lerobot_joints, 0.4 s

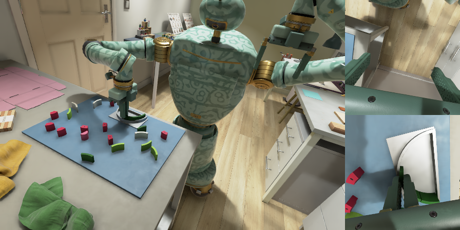R joints 100 59 -75 125 -132 122 118, 473 -250 807, -1 0 -100, -100 9 1, 6. L joints 151 53 -72 121 -104 154 -161, 344 226 1077, 0 0 -100, 0 100 0, 110. Torso joints 126. Base. Camera 977 78 1218, -81 -21 -55, -34 93 15
{"right_j1.pos": 99.9, "right_j2.pos": 59.5, "right_j3.pos": -74.5, "right_j4.pos": 125.1, "right_j5.pos": -132.1, "right_j6.pos": 121.5, "right_j7.pos": 118.2, "right_grip.pos": 6, "left_j1.pos": 150.9, "left_j2.pos": 53.1, "left_j3.pos": -72.3, "left_j4.pos": 120.8, "left_j5.pos": -103.9, "left_j6.pos": 153.8, "left_j7.pos": -161.0, "left_grip.pos": 100, "t1.pos": 125.7, "forward.pos": 0.0, "left.pos": 0.0, "turn_left.pos": 0.0}

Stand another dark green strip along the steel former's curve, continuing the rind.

{"right_j1.pos": 99.5, "right_j2.pos": 59.3, "right_j3.pos": -74.7, "right_j4.pos": 125.1, "right_j5.pos": -132.4, "right_j6.pos": 121.1, "right_j7.pos": 118.0, "right_grip.pos": 9, "left_j1.pos": 150.9, "left_j2.pos": 53.1, "left_j3.pos": -72.3, "left_j4.pos": 120.9, "left_j5.pos": -103.9, "left_j6.pos": 153.8, "left_j7.pos": -161.0, "left_grip.pos": 100, "t1.pos": 125.7, "forward.pos": 0.0, "left.pos": 0.1, "turn_left.pos": 0.0}
